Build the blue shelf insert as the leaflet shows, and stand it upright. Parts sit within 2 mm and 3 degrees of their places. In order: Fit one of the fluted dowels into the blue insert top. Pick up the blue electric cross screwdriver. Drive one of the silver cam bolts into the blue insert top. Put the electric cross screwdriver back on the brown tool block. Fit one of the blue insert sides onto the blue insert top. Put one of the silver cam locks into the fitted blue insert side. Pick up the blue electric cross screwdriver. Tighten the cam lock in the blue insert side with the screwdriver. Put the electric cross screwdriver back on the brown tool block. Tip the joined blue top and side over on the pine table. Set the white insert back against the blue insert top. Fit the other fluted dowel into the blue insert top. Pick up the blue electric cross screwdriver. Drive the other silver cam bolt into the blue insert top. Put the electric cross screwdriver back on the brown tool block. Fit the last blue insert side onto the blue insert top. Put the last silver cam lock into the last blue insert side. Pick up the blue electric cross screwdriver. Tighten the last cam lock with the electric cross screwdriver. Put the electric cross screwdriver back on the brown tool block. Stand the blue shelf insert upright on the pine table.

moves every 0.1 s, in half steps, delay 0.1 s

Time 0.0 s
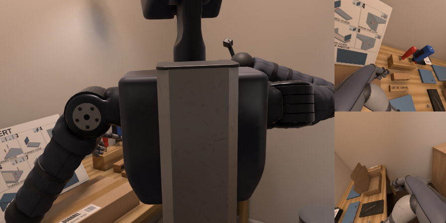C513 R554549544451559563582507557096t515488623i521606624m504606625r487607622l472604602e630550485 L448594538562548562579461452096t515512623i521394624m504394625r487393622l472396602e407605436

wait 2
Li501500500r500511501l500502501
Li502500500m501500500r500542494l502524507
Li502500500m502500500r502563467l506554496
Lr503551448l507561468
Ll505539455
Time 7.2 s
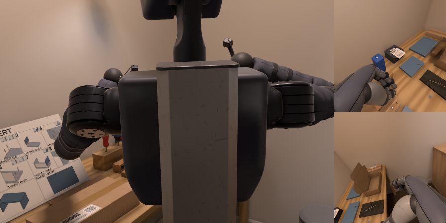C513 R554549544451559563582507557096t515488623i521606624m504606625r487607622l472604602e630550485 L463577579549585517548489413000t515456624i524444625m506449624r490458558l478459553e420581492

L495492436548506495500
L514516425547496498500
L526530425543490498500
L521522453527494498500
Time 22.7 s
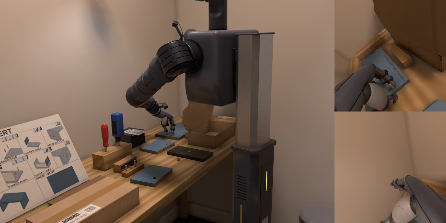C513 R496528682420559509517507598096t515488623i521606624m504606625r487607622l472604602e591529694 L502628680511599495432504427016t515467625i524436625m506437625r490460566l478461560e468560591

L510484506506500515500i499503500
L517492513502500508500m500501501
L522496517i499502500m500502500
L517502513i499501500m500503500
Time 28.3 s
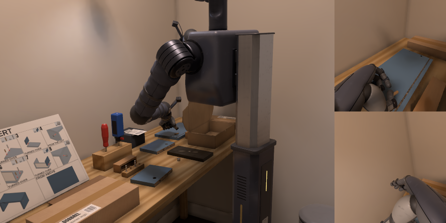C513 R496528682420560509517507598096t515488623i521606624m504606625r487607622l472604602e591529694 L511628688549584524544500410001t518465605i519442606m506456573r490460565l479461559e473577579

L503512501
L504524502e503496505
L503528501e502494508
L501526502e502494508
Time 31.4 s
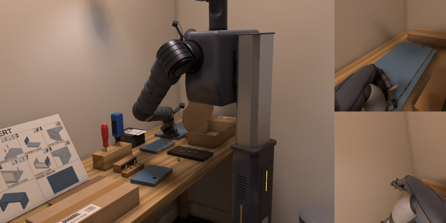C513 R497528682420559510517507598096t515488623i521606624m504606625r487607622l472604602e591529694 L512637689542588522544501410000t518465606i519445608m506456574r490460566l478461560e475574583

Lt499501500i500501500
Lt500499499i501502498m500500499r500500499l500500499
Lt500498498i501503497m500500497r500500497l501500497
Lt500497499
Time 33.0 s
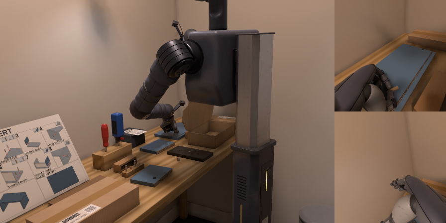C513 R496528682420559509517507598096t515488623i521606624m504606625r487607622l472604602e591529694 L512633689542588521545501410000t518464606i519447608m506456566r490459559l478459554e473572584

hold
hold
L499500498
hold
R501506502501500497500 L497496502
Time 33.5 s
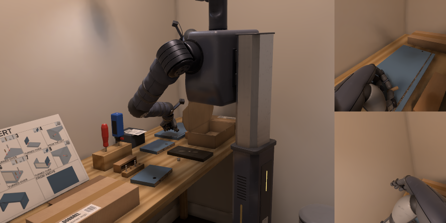C513 R496528682420559509517507598096t515488623i521606624m504606625r487607622l472604602e591529694 L512631689542588521544501410000t518464606i519446608m506457567r490458560l478460554e471570584

R506542510502502480500 L488476507501504502500
R513582522503504461500 L477456511503508505500
R517600537497498455500 L469460511507516512500
R520600546491492457500e536510498 L468476509513526518500
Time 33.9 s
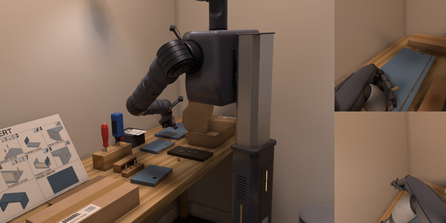C513 R498538684430570511519503598096t515488623i521606624m504606625r487607622l472604602e591530693 L509626690541589521542502409000t518464606i519446608m506457567r490458560l478460554e468568585

R524596553486488460500e542506496 L474490506515530521500
R527590558481484463500e541506495 L476498502515530521500
R526590561476482463500e532506495 L479502500515530521500
R526592561474482464500e519506496 L479504500516530523500
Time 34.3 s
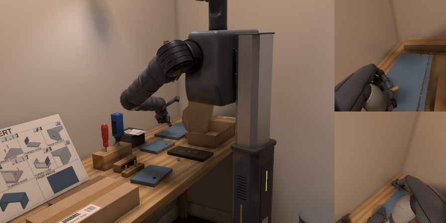C513 R504559695454589498512509599096t515488623i521606624m504606625r487607622l472604602e599532692 L503623691532592523521516404000t518464606i519446608m506457567r490458560l478460554e462562585

R527594558474484464500e501510497 L483506498516530523500
R530594555473488462500e488512500 L485504497515528521500
R533596548470492464500 L490502499513528522500
R536598542468496465500 L492502498514528524500
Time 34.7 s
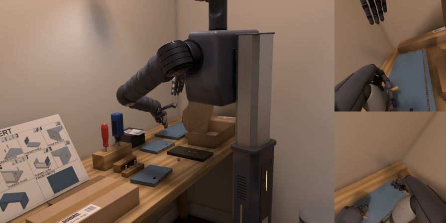C513 R511580707481595475505527596096t515488623i521606624m504606625r487607622l472604602e600534692 L499624691521594528496529404000t518464606i519446608m506457567r490458560l478460554e459557586

R539602535468500465500 L496500498514528524500
R538596529472502468500 L498502497514528524500
R523560516482502481500 L502500499515528526500
L502498499515528526500
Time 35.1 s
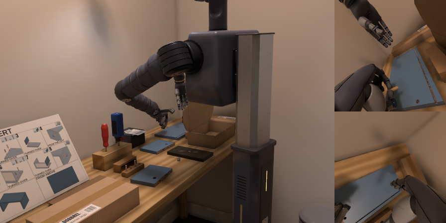C513 R520601714505588452513547587096t515488623i521606624m504606625r487607622l472604602e592540691 L497624691511593534470536412000t518464606i519446608m506457567r490458560l478460554e457553588

L504496495515526526500
L508496493515526526500
L509498495513526527500
L507496496513526527500
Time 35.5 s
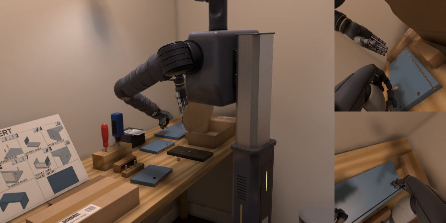C513 R521604714507586449515549586096t515488623i521606624m504606625r487607622l472604602e591541691 L498624691500590544446537425000t518464606i519446608m506457567r490458560l478460554e457552588

L510494494515526526500
L509496492515526526500
L510496489513528527500
L510494489513528527500
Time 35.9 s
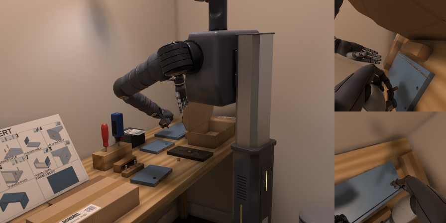C513 R521604714507586450515549586096t515488623i521606624m504606625r487607622l472604602e591541691 L499623690492584554426532441000t518464606i519446608m506457567r490458560l478460554e456550588

L512494488513526527500
L512494488513526527500
L512494488513526527500
L513496486512526525500
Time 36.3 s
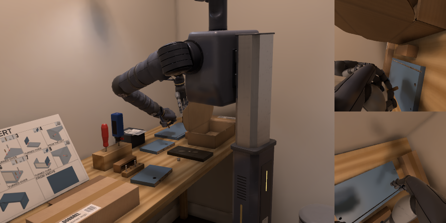C513 R521604714507586450515549586096t515488623i521606624m504606625r487607622l472604602e591541691 L502621688488575565410519461000t518464606i519446608m506457567r490458560l478460554e455548588

L514500485512526525500
L511506487512526525500
L509524488511524523500
L510540489509520520500
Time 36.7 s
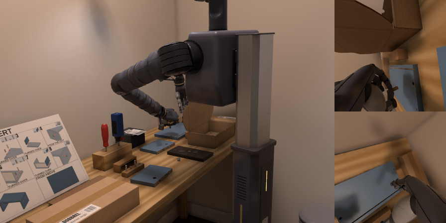C513 R521604714507586450515549586096t515488623i521606624m504606625r487607622l472604602e591541691 L504621686488566574402504480000t518464606i519446608m506457567r490458560l478460554e454546588

L507540492504512511500
L502530496
L500516500
hold
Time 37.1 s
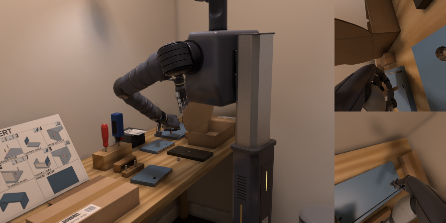C513 R521604714507586450515549586096t515488623i521606624m504606625r487607622l472604602e591541691 L505628684489562578401495490000t518464606i519446608m506457567r490458560l478460554e457551588

hold
hold
L501504502506500499500
L499510503512498497500
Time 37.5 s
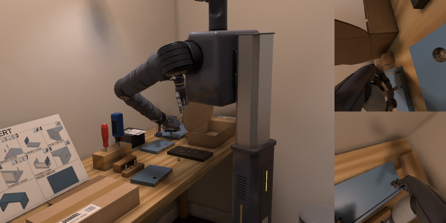C513 R521604714507586450515549586096t515488623i521606624m504606625r487607622l472604602e591541691 L506629685489561578401495490000t518464606i519446608m506457567r490458560l478460554e457551588

L498512501
L497508499
L499506498
L501506497
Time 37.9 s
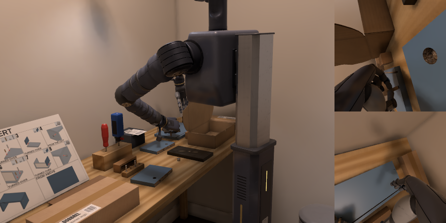C513 R521604714507586450515549586096t515488623i521606624m504606625r487607622l472604602e591541691 L505631685489558581401497489000t518464606i519446608m506457567r490458560l478460554e458558585

L501502497
L500502496
L500504496
L501504497
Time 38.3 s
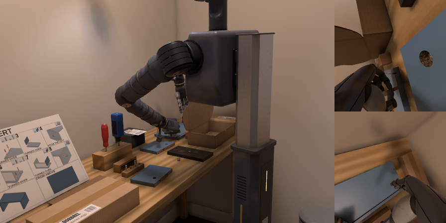C513 R521604714507586450515549586096t515488623i521606624m504606625r487607622l472604602e591541691 L505632684489558581401497489000t518464606i519446608m506457567r490458560l478460554e458559584

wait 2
Lt500499500i500501499
Lt501500500i500500501
Lt500502500i500498500
Lt500503500i500497500
L500500500t500505501i500496499
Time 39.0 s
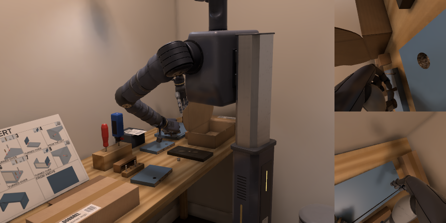C513 R521604714507586450515549586096t515488623i521606624m504606625r487607622l472604602e591541691 L505632684489558581401497489000t518465606i519445608m506457567r490458560l478460554e458559584

Lt499508501i498489500m500500502r500500502l500500501
Lt499506501m500500504l500500502
Lt500503500m500500505
Lm500500504r500500502l500500502
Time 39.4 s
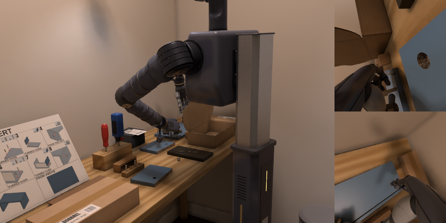C513 R521604714507586450515549586096t515488623i521606624m504606625r487607622l472604602e591541691 L505632684489558581401497489012t517473607i517435608m506457570r490458561l478460556e458559584

Lm500500503r500500502
Lr500500502l500500502
Lr500500502l501500501
Ll501500501
Lr500501501
L500494500r500501501l500501501
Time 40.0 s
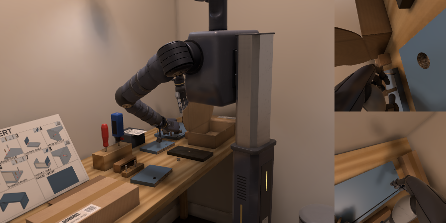C513 R521604714507586450515549586096t515488623i521606624m504606625r487607622l472604602e591541691 L505632684489558581401497489013t518473607i517434608m506457574r490458564l478460558e458559584

L500484500
L500476500496494493500r500501501
L500472500487484482500l501500501
L501472502481476472500
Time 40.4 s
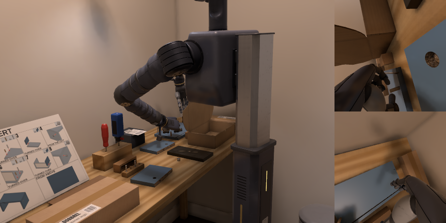C513 R521604714507586450515549586096t515488623i521606624m504606625r487607622l472604602e591541691 L505629684489559580401499487013t518473607i517434608m506457574r490459566l478461559e457557584

L499476503478472466500
L498482501475472466500
L496488500475472466500
L497492499475472466500
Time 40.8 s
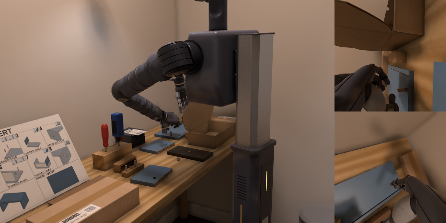C513 R521604714507586450515549586096t515488623i521606624m504606625r487607622l472604602e591541691 L505625684490573567407517467013t518473607i517434608m506457574r490460566l479460560e454552585

L497492499475472466500
L497492499475472466500
L497492499475470466500
L496492500475470466500
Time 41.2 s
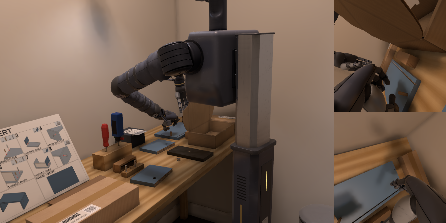C513 R521604714507586450515549586096t515488623i521606624m504606625r487607622l472604602e591541691 L505624683498586551423531444013t518473607i517434608m506457574r490460566l479460560e454548587

L495494499475472466500
L495494499476472467500
L495494499476472467500
L495496499480478474500
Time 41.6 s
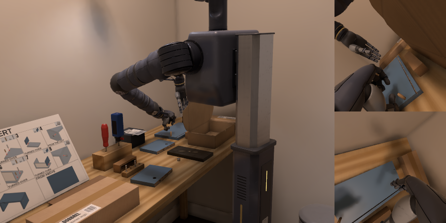C513 R521604714507586450515549586096t515488623i521606624m504606625r487607622l472604602e591541691 L504623683512593535447536423013t518473607i517434608m506457574r490460566l479460560e453545588

L497498502490488487500
L500500500
hold
hold
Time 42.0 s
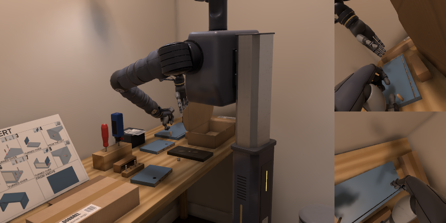C513 R521604714507586450515549586096t515488623i521606624m504606625r487607622l472604602e591541691 L504622682520594528460534415013t518473607i517434608m506457574r490460566l479460560e453543589

Lt503498501i500497501m500500501
Lt523487503i498479508m499500514r500500505l500501501
Lt542468496i502450506m497471546r499491535l499500516
Lt544452482i508434491m497418544r494448554l493479540
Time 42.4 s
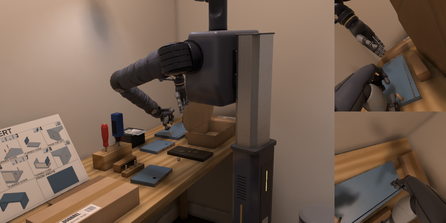C513 R521604714507586450515549586096t515488623i521606624m504606625r487607622l472604602e591541691 L504622682520594528459534415013t524470608i517428611m506457578r490460567l479461560e453543589

Lt524444470i507451484m499398514r493404530l483436537
Lt499452469i508477486m501424486r494411500l481422511
Lt488470480i504491492m501468482l487443489
Lt490488492i502499500m500493494l497478487
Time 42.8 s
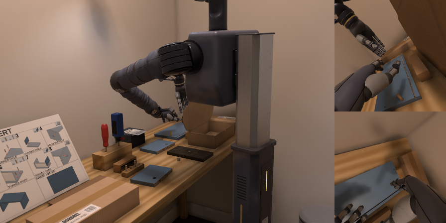C513 R521604714507586450515549586096t515488623i521606624m504606625r487607622l472604602e591541691 L504622682520594528459534415034t569410582i523363603m504360614r483375614l463405604e453543589

Lt496505504i494521517m499521513r501506504l500497497
Lt494521513i491554528m499569515r502543516l502517509
Lt484535513i492580521m501596482r505586497l510559508
Lt472544503i498571506m503576454r506584461l516574479
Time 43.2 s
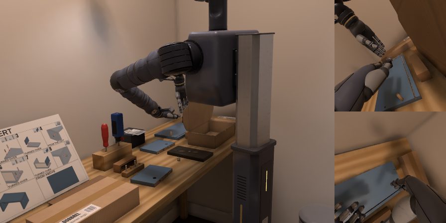C513 R521604714507586450515549586096t515488623i521606624m504606625r487607622l472604602e591541691 L504622682520594528459534415009t556405581i520382618m503381623r484376613l461387594e453543589

Lt472537494i501541497m502534455r506551451l514555461
Lt481525495i501514497l509520463
Lt491510497i500503499m500501493
Lt497503498i500503499r500500494l501500494
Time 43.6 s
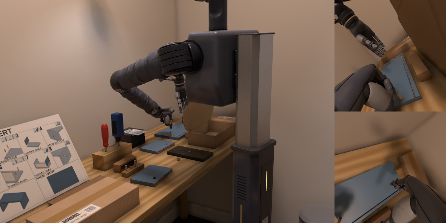C513 R521604714507586450515549586096t515488623i521606624m504606625r487607622l472604602e591541691 L504622682520594528459534415000t526451583i517450625m506456577r490460573l477461566e453543589

L500504500t497502498m500500498r500499495
L501512497i500501500
L500518496
L499516498
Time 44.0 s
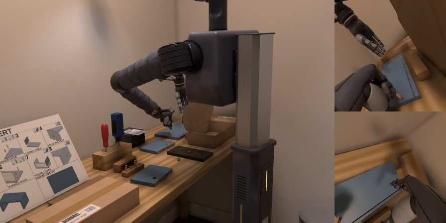C513 R521604714507586450515549586096t515488623i521606624m504606625r487607622l472604602e591541691 L504624682520594528459534415000t521455581i517452624m506456574r490460566l478461560e454544589

L500514500
L502514499
L501512497
L499516498
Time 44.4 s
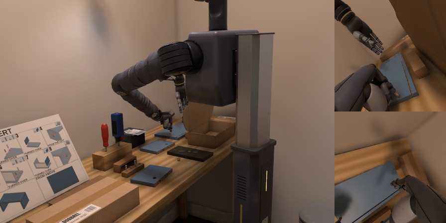C513 R521604714507586450515549586096t515488623i521606624m504606625r487607622l472604602e591541691 L504627682520594528459534415000t521456580i517452625m506456574r490459566l478461560e455547589

L499520498
L500522500
L499522498
hold
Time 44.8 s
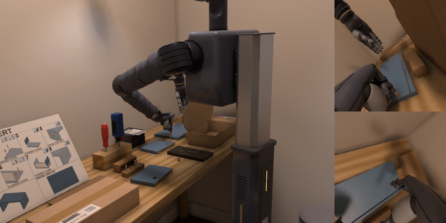C513 R521604714507586450515549586096t515488623i521606624m504606625r487607622l472604602e591541691 L504628682520594529459535415000t521456580i517452624m506456574r490459566l478461560e455548589

hold
L499518498
hold
L499520498
L499522498
L500526500i500499500
R499502503 L500528500
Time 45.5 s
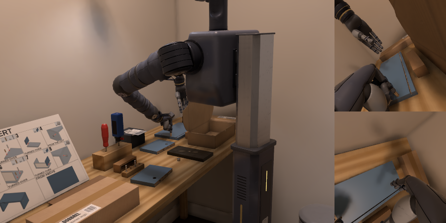C513 R521604714507586450515549586096t515488623i521606624m504606625r487607622l472604602e591541691 L504628682520593529459535416000t521456580i517453624m506456574r490459566l478461560e456548589

L499528498
hold
hold
L499510498
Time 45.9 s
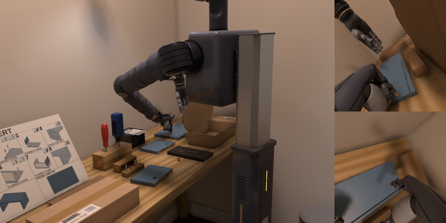C513 R521604714507586450515549586096t515488623i521606624m504606625r487607622l472604602e591541691 L504629682520593529459535416000t521456580i518454624m506456574r490459566l478461560e456548589

L499494498
L500478500
L501466502
L502474499
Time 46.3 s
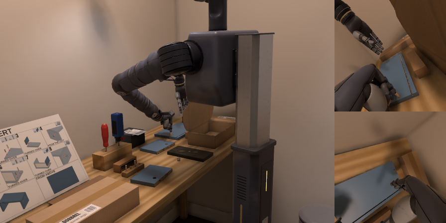C513 R521604715507586450515549586096t515488623i521606624m504606625r487607622l472604602e591541691 L504626682520594528459534415000t521456580i518454624m506456574r490459566l478461560e455547589

Li500498501
hold
hold
hold
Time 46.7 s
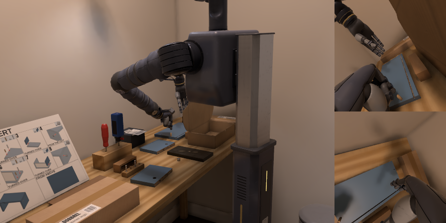C513 R521604714507586450515549586096t515488623i521606624m504606625r487607622l472604602e591541691 L504624682520594528459534415000t521456580i518452624m506456574r490459566l478461560e454544589

hold
L500498500
Ri501500500r500492501l500499501
Ri502500500m501500500r500462496l502480507
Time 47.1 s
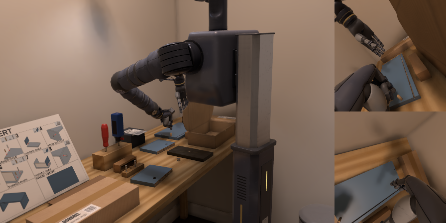C513 R521604714507586450515549586096t515488623i521606624m504606625r487607622l472604602e591541691 L504623682520594528459534415000t521456580i518452625m506456574r490459566l478461560e454544589

Ri502500500m502500500r502437471l505448498
Rm502500500r502447450l507438471
Rr502474452l505459452
Rr501495473l502486462
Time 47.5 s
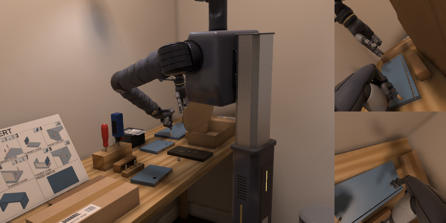C513 R521604714507586450515549586096t515488623i523606624m506606625r489541583l478543589e591541691 L504623682520594528459534415000t521456580i518452625m506456574r490459566l478461560e454544589

Rl500500482
Rr500501497
R484494481510498506500t500508501i501489501m500492500r500501498l501501498 L488488491
R456482449528494516500t500512501i501485501m500488500 L467468475
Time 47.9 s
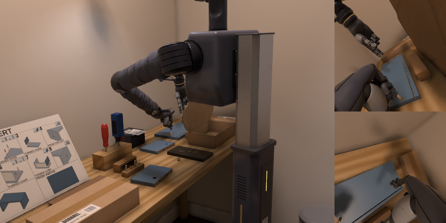C513 R521604714506587450515548586096t515488623i523605624m506606625r490540567l478538560e591541691 L504623682520594528459534415000t521456580i518452625m506456574r490459566l478461560e454544589

R437472423539492523500t500512501i500487500m500488500e504498500 L457456454505494501500
R427468411543490526500t500512500i500496500m500488500 L459458429509486504500
R427468406542488524500t500506500i500495500m500495500 L465466412512480505500e451584357
R429468407537486524500t500505500i500496500m500495500 L471472406516476507500e478596351
